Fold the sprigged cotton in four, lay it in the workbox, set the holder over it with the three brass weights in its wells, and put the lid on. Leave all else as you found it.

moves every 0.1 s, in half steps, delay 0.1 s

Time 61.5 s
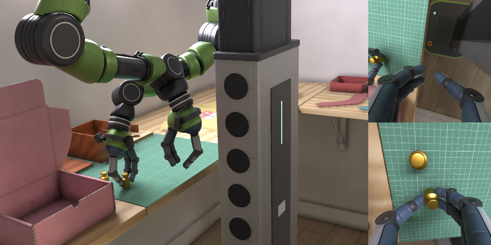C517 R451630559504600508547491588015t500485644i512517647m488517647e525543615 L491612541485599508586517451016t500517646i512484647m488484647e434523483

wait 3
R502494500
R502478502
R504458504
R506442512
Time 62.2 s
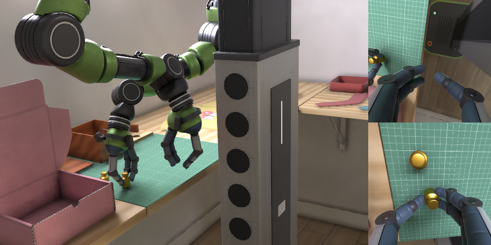C517 R451628559504600508547491588015t500485644i512517647m488517647e526543615 L491612541485599508586517451016t500517646i512484647m488484647e434523483

R511436526
R518450558
R525468589500498500500
R527484615
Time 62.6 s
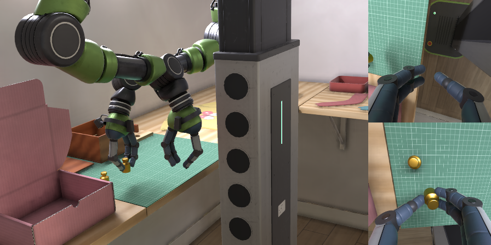C517 R452618565504600508547491588015t500485644i512517647m488516647e533544620 L491612541485599508586517451016t500517646i512484647m488484647e434523483

R528490627500496500500
R530492629
R532492629502496500500
R534492629502496500500
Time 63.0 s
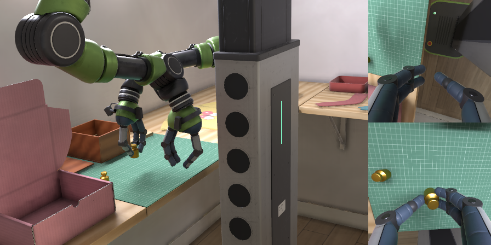C517 R457616588504600507546492589015t500485644i512517647m488516647e545543624 L491612541485599508586517451016t500517646i512484647m488484647e434523483

R534492629502496500500t500521490i500479491m500480491
R532494629
R528494629502496500500
R524494631
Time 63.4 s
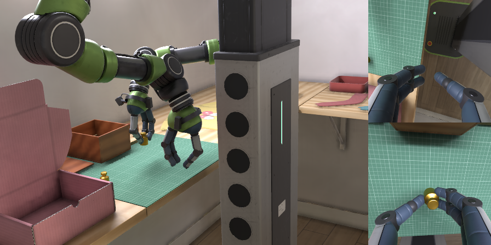C517 R463615610503600507544492590015t500484644i512517647m488516646e553542619 L491612541485599508586517451016t500517646i512484647m488484647e434523483

R520496631502496500500
R502498630
R480500627502496498500
R451500619502496498500
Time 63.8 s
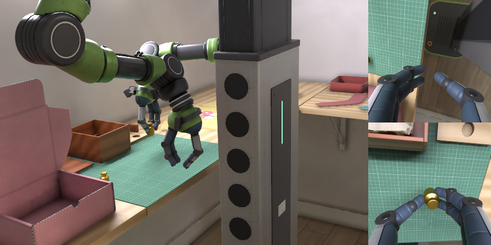C517 R464614633503600507542493590015t500485644i512517647m488516646e547542615 L491612541485599508586517451016t500517646i512484647m488484647e434523483

R431502612502496498500
R415502604502496500500
R411500601502496500500
R409498599
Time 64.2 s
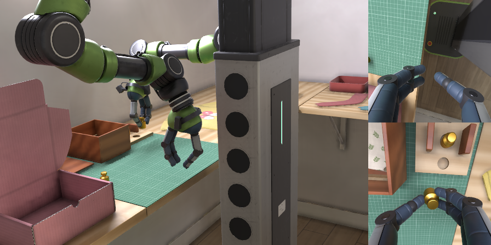C517 R452615652503600507540492591015t500485644i512517647m488516646e529544623 L491612541485599508586517451016t500517646i512484647m488484647e434523483

R409498597502496500500
R411500593
R416506582
R440522560500498500500
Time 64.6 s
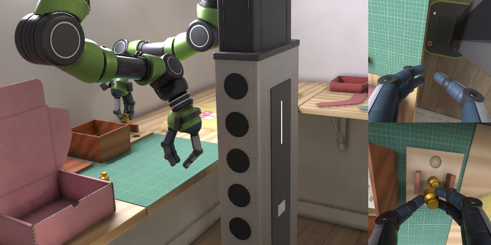C517 R436616669503600508538492592015t500485644i512517647m488516646e509539637 L491612541485599508586517451016t500517646i512484647m488484647e434523483

R463536539
R487544518
R496542508
R502528500
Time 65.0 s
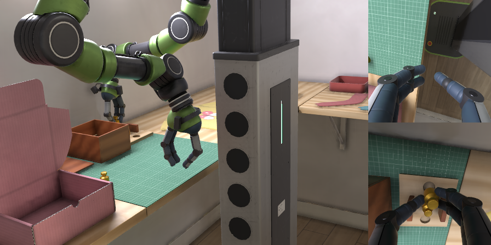C517 R429622676504600507537492593015t500485644i512517647m488516646e500535643 L491612541485599508586517451016t500517646i512484647m488484647e434523483

R502512500
hold
hold
R502506498
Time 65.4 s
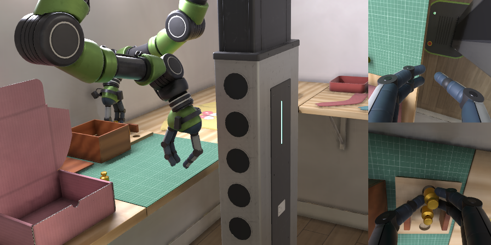C517 R429625676503600508537492593015t500485644i512517647m488516646e499534644 L491612541485599508586517451016t500517646i512484647m488484647e434523483

R502514498
R502518498
R500518498
hold
